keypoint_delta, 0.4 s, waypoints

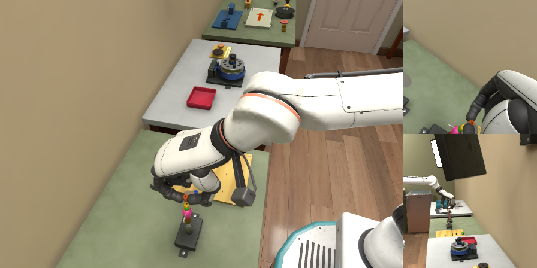R -40 484 290, 1 100 0, -96 1 27, 0, tips 25 51 154, 26 78 157, 9 63 92, -14 60 81, -31 58 74. Camera 1373, -1 70 71, 100 1 0

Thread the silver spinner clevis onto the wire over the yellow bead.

R500510500499500500499499501t500503499i500497498m500500500r500500500l501500501
